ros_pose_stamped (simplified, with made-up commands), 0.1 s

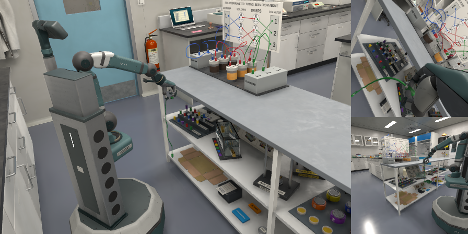R 429 -170 787, -4 -18 -98, 98 -20 0, 2, tips 18 34 106, 19 57 108, 6 45 63. Base. Camera -797 -1131 1437, 71 55 -44, 58 -81 -8
pose: {position: {x: 0.4290, y: -0.1697, z: 0.7867}, orientation: {x: 0.772, y: 0.629, z: -0.071, w: 0.059}}
gripper: {position: 0.0023}
thumb: {thumb_x: 0.0177, thumb_y: 0.0338, thumb_z: 0.1064}
index: {index_x: 0.0188, index_y: 0.0575, index_z: 0.1076}
middle: {middle_x: 0.0063, middle_y: 0.0447, middle_z: 0.0626}
base: {forward: 0.0000, left: 0.0000, turn_left: 0.000}

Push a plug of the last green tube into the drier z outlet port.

pose: {position: {x: 0.4294, y: -0.1694, z: 0.8072}, orientation: {x: 0.772, y: 0.629, z: -0.071, w: 0.059}}
gripper: {position: 0.0000}
thumb: {thumb_x: 0.0180, thumb_y: 0.0373, thumb_z: 0.1049}
index: {index_x: 0.0195, index_y: 0.0532, index_z: 0.1053}
middle: {middle_x: 0.0063, middle_y: 0.0446, middle_z: 0.0631}
base: {forward: 0.0003, left: 0.0000, turn_left: 0.000}
